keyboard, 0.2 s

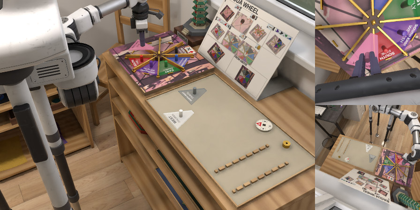R -103 848 1425, -1 100 -1, 11 -1 -99, 13. Base. Camera 939, -3 65 76, 100 4 0

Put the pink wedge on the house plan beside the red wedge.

> a7 f12 w9 x13
